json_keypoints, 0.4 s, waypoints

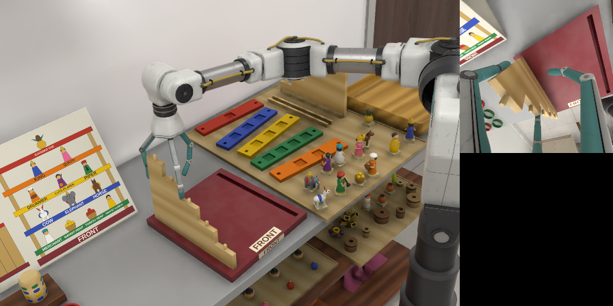R 690 22 160, 3 6 -100, -100 -9 -3, 111, tips 0 -69 199, 31 18 199, -68 44 199. Base. Camera 101 1021 1028, 31 -76 -57, -94 -32 -9
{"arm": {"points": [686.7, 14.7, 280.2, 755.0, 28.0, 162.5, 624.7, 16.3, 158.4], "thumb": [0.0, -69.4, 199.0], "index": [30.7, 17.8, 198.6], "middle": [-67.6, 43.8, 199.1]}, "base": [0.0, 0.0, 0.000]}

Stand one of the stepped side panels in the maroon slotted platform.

{"arm": {"points": [692.6, 32.2, 283.1, 750.8, 35.8, 163.4, 635.4, 26.3, 162.9], "thumb": [-1.0, -46.5, 199.0], "index": [30.4, 17.6, 198.6], "middle": [-43.6, 14.7, 201.2]}}
